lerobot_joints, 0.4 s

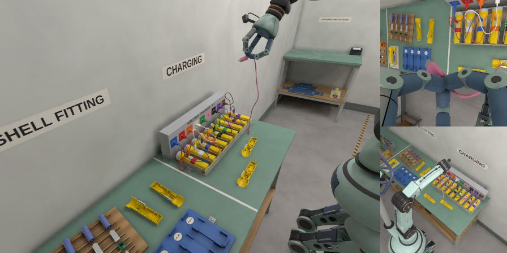R joints 2 -3 87 31 72 113, 467 107 496, 29 47 -83, -42 -71 -56, 0, tips 0 -6 131, 8 4 133, -8 4 133. Torso joints 268. Base. Camera 182 844 679, 52 -67 -53, -80 -59 -4
{"j1.pos": 2.0, "j2.pos": -2.8, "j3.pos": 87.1, "j4.pos": 30.9, "j5.pos": 71.7, "j6.pos": 113.2, "grip.pos": 0, "thumb_x.pos": 0.0, "thumb_y.pos": -6.0, "thumb_z.pos": 131.3, "index_x.pos": 8.0, "index_y.pos": 3.6, "index_z.pos": 133.1, "middle_x.pos": -8.1, "middle_y.pos": 3.7, "middle_z.pos": 133.0, "t1.pos": 268.1, "forward.pos": 0.0, "left.pos": 0.0, "turn_left.pos": 0.0}

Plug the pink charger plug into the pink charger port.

{"j1.pos": 2.0, "j2.pos": -2.9, "j3.pos": 87.2, "j4.pos": 31.0, "j5.pos": 71.7, "j6.pos": 113.1, "grip.pos": 0, "thumb_x.pos": 0.0, "thumb_y.pos": 1.9, "thumb_z.pos": 125.1, "index_x.pos": -6.9, "index_y.pos": -4.3, "index_z.pos": 121.1, "middle_x.pos": 5.8, "middle_y.pos": -3.1, "middle_z.pos": 121.7, "t1.pos": 268.1, "forward.pos": -2.1, "left.pos": -70.8, "turn_left.pos": 0.0}
